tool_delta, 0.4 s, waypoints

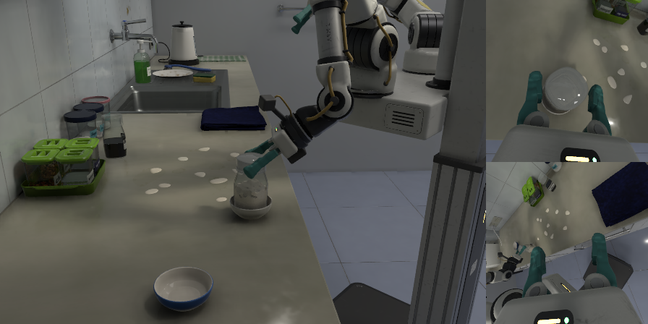R 155 99 1355, -69 67 -26, 5 41 91, 72. L 16 315 817, -79 61 2, 3 0 100, 72. Camera 426, 0 36 93, 100 0 0

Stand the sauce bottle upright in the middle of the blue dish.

R500500500 L519501493499499501500
